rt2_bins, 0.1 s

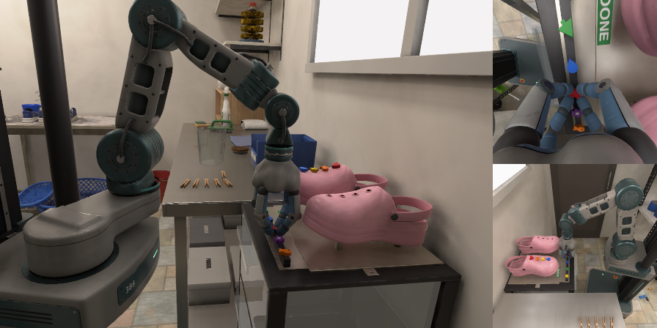R 421 188 32, 0 -1 -100, 81 -58 1, 16, tips 0 -17 158, 17 0 157, 0 18 157, -16 0 157. Base. Camera 425 -481 366, -10 96 -27, 99 12 3

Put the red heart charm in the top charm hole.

0 128 128 128 128 128 128 253 128 128 128 128 128 128 128 128 128 128 128 128 128 128 128
